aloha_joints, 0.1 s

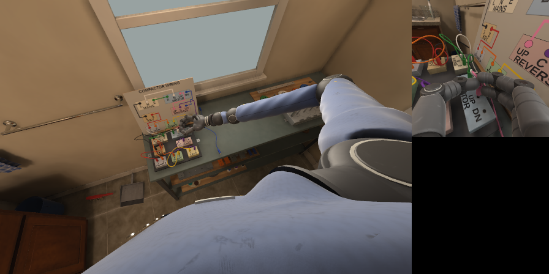R joints 58 51 -105 103 6 5 147, 712 -59 936, 38 83 -41, 91 -42 0, 0, tips 0 -13 160, 15 3 158, -15 12 161. Torso joints 933. Base. Head -19 58. Camera 121 -31 1734, 49 -17 -85, -33 -94 0
[1.017, 0.896, -1.832, 1.805, 0.097, 0.081, 2.561, 0.00, 0.000, -0.013, 0.160, 0.015, 0.003, 0.158, -0.015, 0.012, 0.161, 0.933, 0.000, 0.000, 0.000, -0.335, 1.017]

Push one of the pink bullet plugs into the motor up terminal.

[1.008, 0.888, -1.830, 1.798, 0.105, 0.073, 2.554, 0.00, 0.000, 0.009, 0.143, 0.015, -0.010, 0.150, -0.015, -0.010, 0.148, 0.933, 0.000, 0.000, 0.000, -0.335, 1.016]
